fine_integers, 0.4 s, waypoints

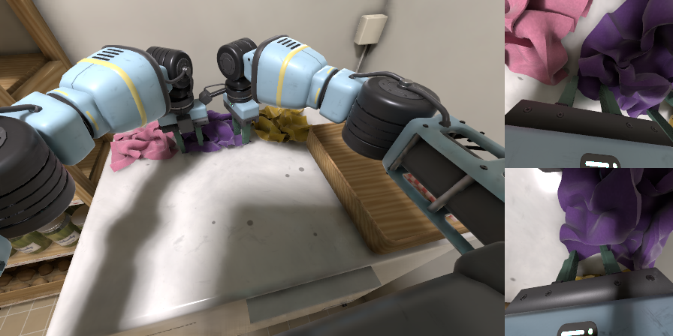R 671 -113 13, 0 1 -100, 97 26 1, 40. L 666 29 13, 1 0 -100, 10 -99 0, 39. Base. Camera 210 -21 391, 65 -18 -74, -26 -96 0
67135,-11329,1338,-19104,-24880,-180,4010,66619,2881,1324,-31364,-1579,-84,3860,0,0,0

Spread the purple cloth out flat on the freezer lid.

67259,-11257,837,-19105,-24882,-179,3610,66629,2880,824,-31340,-1578,45,3559,18,-12,1
